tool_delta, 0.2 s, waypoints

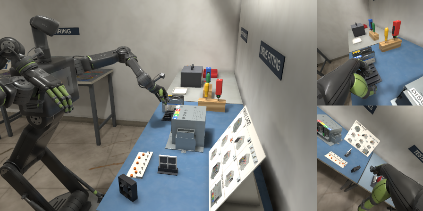R -363 296 767, 0 100 0, 98 0 -21, 96, tips 15 -12 123, 21 106 124, 4 106 125, -13 107 122, -28 104 102. L 34 526 1400, 44 89 -10, -25 1 -97, 34, tips 15 -22 124, 21 -71 125, 4 -71 125, -13 -71 122, -28 -73 110. Base. Camera 676, -1 37 93, 100 3 0

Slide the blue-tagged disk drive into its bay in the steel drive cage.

R500500500 L495448489501500502499t500500501i501500500m500500500r500500500l500500500 B500500500
